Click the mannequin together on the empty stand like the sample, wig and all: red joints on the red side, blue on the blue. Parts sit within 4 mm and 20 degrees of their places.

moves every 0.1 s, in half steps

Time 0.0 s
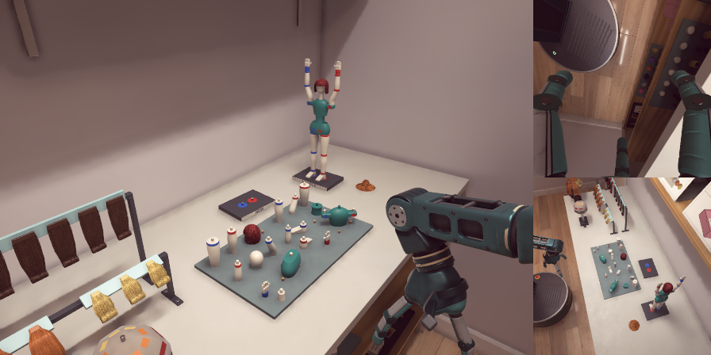C525 R569639370500600500449500586148t500416653i573542653m427542653e591554334

hold
R490498506504500508500t500506500i495497500m505497500
R476492518512498518500t500512500i490494500m510494500
R464484528518496528500t500511500i490494500m510494500
R454474536524494538500t500509500i491495500m509495500
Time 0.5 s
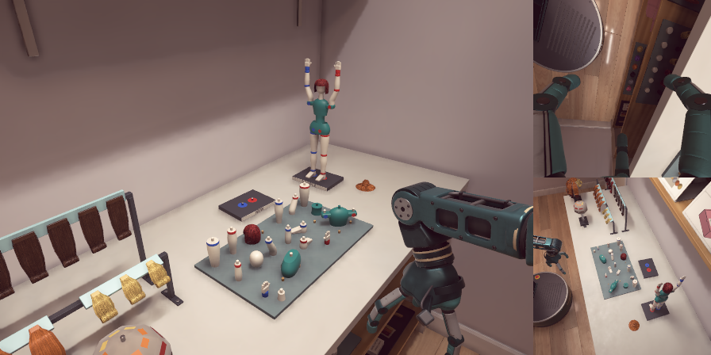C525 R563637375485598509448484584128t500427653i562536653m438536653e593555331

R444462540530492546500t500506500i491495500m509495500
R436450544536492550500t500505500i491495500m509495500
R434440544540492552500t500505500i491495500m509495500
R434434542542492554500t500507500i491495500m509495500
R438428540544494554500t500508500i491495500m509495500
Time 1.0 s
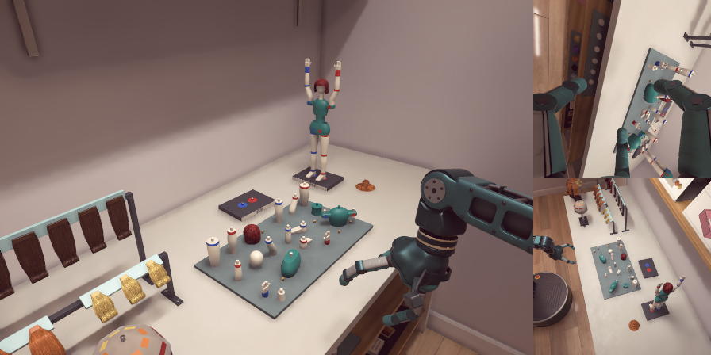C525 R545622387444574537461437567101t500437653i549529653m451529653e599556320

R440424538546496554500t500508500i490494500m510494500
R446424532546496550500t500508500i490494500m510494500
R452424528542498546500t500508500i490494500m510494500
R460430522538498540500t500508500i490494500m510494500
R468440518532500534500t500508500i489494500m511494500
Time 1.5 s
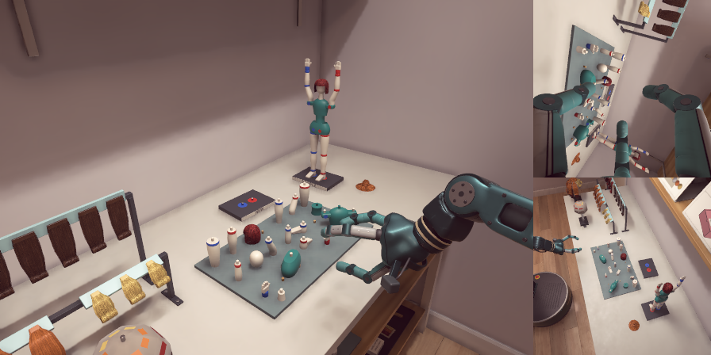C525 R532601395421528555492407535071t500450653i535520653m465520653e603556311

R480460512522500524500t500511500i490494500m510494500
R492482506510500510500t500512500i495497500m505497500
Rt500513500i496498500m504498500
Rt500503499i497498499m503498499
R500502500500500500500t500506498i489494496m511494496
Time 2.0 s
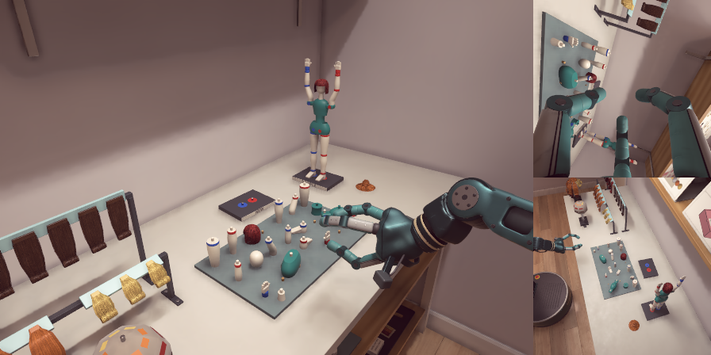C525 R530597396420518557498404529048t500464652i526515652m474515652e604556310

Rt500504500i499500500m501500500
hold
Rt500503501 B502500495
B504500487
B507500477
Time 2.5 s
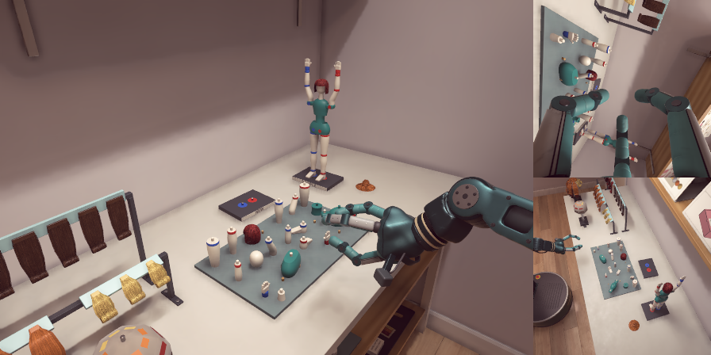C525 R532597399421518559499404529043t500470653i526515653m474515653e604556311

B509500469
R500500502 B512500461
B514499453
R502500502 B517499445
B519499439
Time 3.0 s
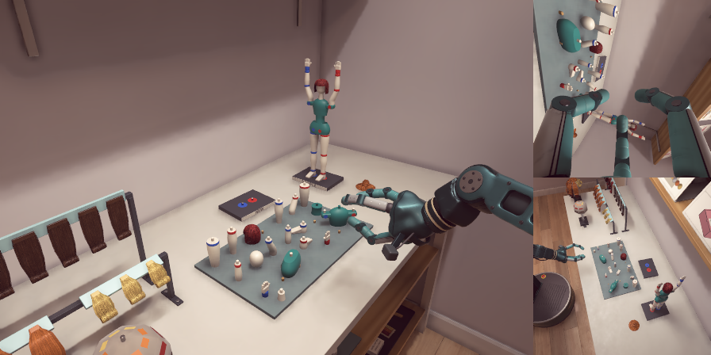C525 R546597417432518571504404528043t500470653i526515653m474515653e603556318

B521499433
B522499428
B524498423
B525498419
B526498417
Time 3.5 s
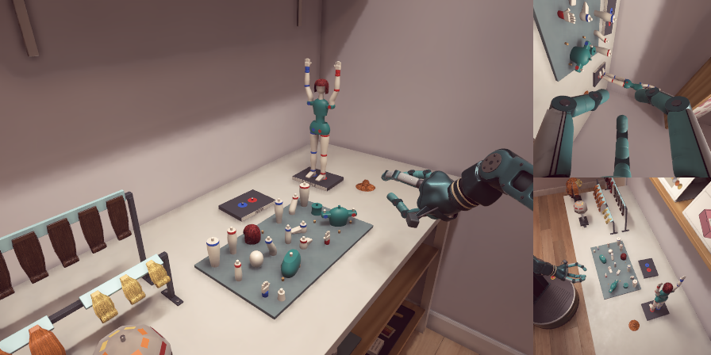C525 R576597442453518587511404526043t500470653i526515653m474515653e603556330

R502500502 B526498416
B527498414
B527498413
B526498415
B525498417
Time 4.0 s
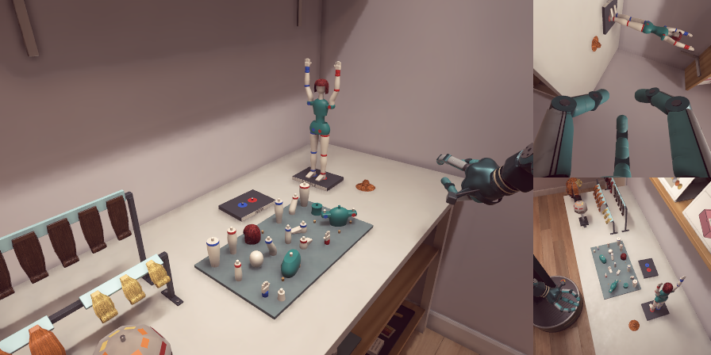C525 R612597458479518596518404522043t500470653i526515653m474515653e608556344

B525498420
B524498424
B522498429
B521498434
B519498441
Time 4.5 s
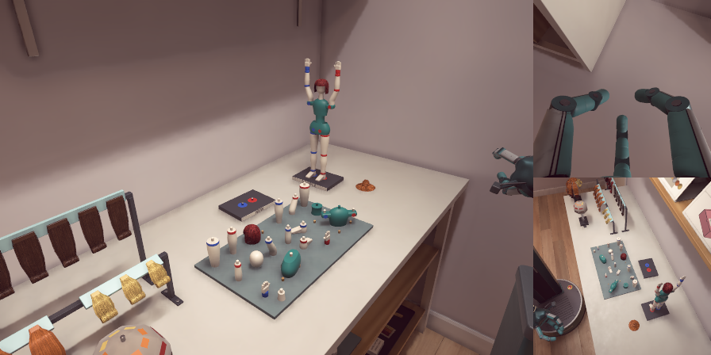C525 R653597463508518598524404516043t500470653i526515653m474515653e615556355

R498500498 B517499448
B514499454
B512499462
R498498500 B509499469
B507499478
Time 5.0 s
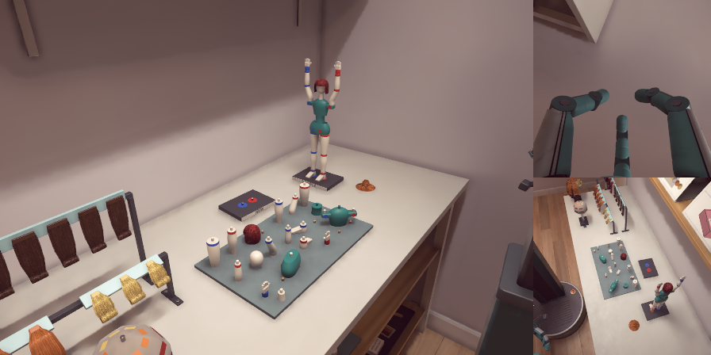C525 R673597461522518596526404512043t500470653i526515653m474515653e621556360

B504499486
R498500500 B502499496
B500499504
B501499512
B502499519
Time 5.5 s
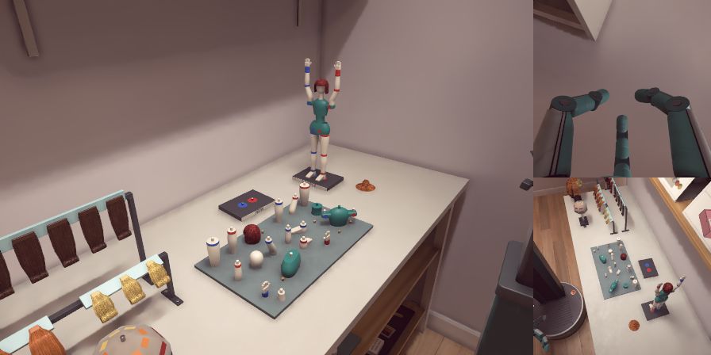C525 R673597462522518596526404512043t500470653i526515653m474515653e622556361

B504499527
R500500502 B505499534
B506499542
R498500502 B507500549
B508500555
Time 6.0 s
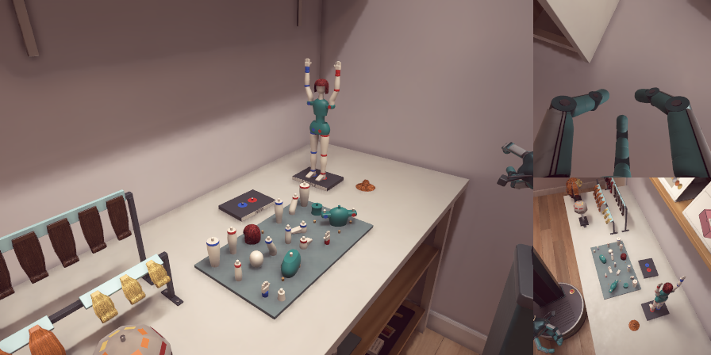C525 R658597472508518598524404516043t500470653i526515653m474515653e622556363

R498500500 B509500560
B509500566
B510500572
B511500577
B512500581
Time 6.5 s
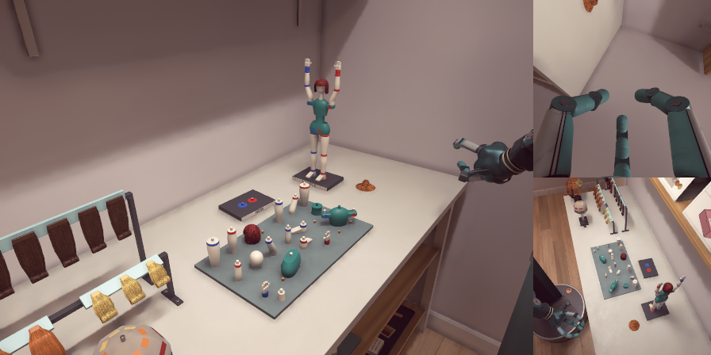C525 R630597483485518597519404521043t500470653i526515653m474515653e621556369

R498500500 B512500585
B512500588
B512500590
B513500591
B513501593
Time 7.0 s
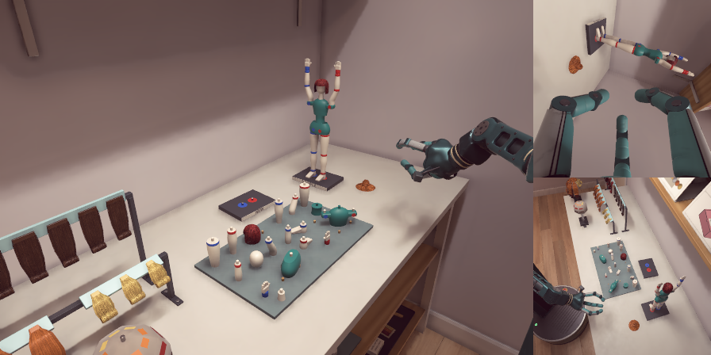C525 R592597486456518588512404526043t500470653i526515653m474515653e618556375

B514501594
B513501593
B513501591
B513501589
B513500586
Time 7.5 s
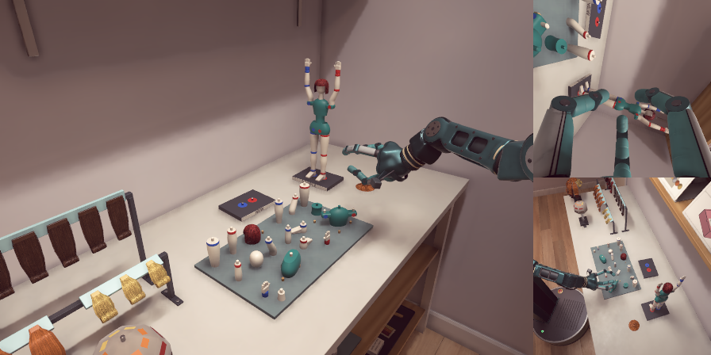C525 R553597478431518570503404528043t500470653i526515653m474515653e613556381

B512500583
B511500580
B511500576
B510500570
R500500500 B509500565
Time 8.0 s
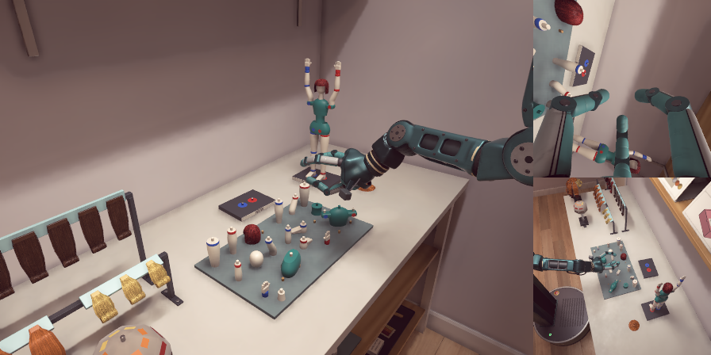C525 R525597463415518549496404528043t500470653i526515653m474515653e607556384

B509500558
B508500552
R502500502 B507500545
B505500538
B505500530
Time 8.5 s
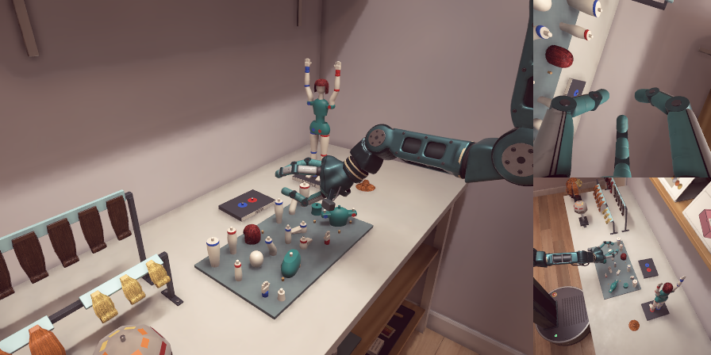C525 R510597450408518536492404528043t500470653i526515653m474515653e603556385

B504500522
B503500514
R502500502
hold
hold
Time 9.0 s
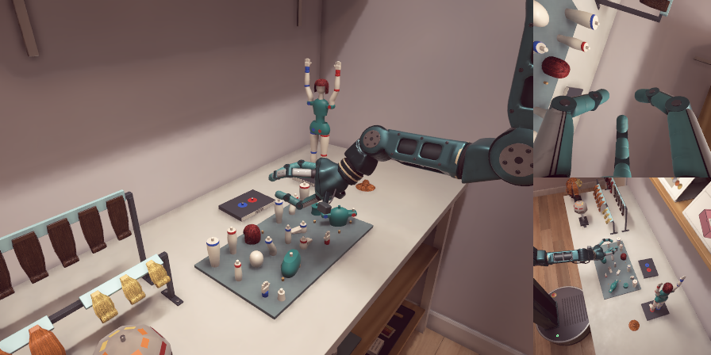C525 R506597446407518531490404527043t500470653i526515653m474515653e602556385

hold
hold
R498500500
hold
hold
hold
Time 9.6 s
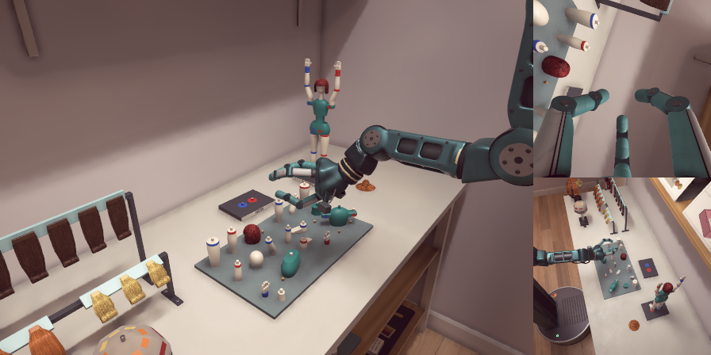C525 R506597447407518532490404527043t500470653i526515653m474515653e602556385

R500508508504494486500t500504500i497498500m503498500
R502518516508486472500t500506498i493496497m507496497
R504524526512480460500t500502500i498499500m502499500
R506528530512476452500t500505499i494497498m506497498
R508530534514472442500t500510497i489493496m511493496
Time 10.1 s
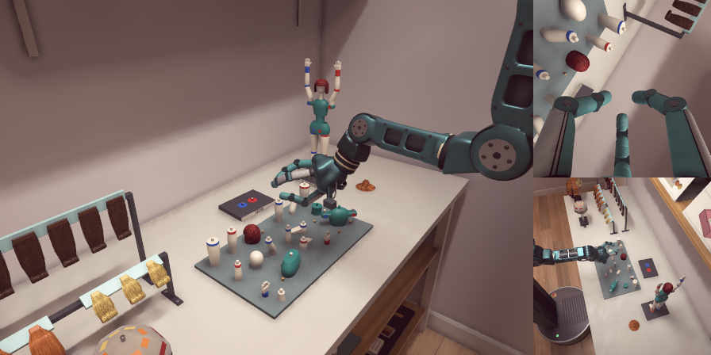C525 R507602451411540522463409517034t500474652i522513652m478512652e596557392

R514530536516470436500t500502500i498499500m502499500
R520526536516468432500t500496501i504503502m496503502
R524524536516468430500
R524520534516468428500
R526516532516468428500
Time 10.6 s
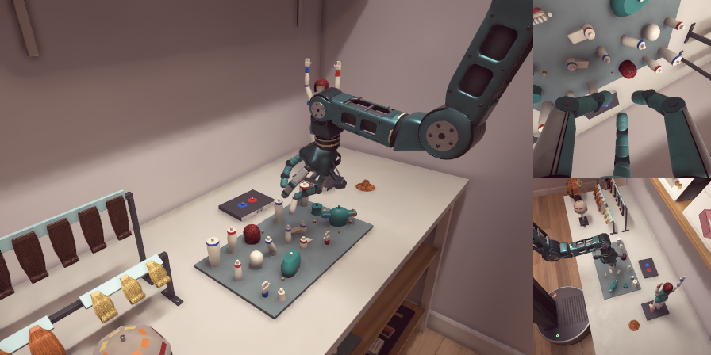C525 R514610460445583509416446489034t500474652i522512652m478512652e579553408

R528512528516470432500
R528510524516472440500
R526506520514476448500
R520502516512480458500
R512500508506488476500
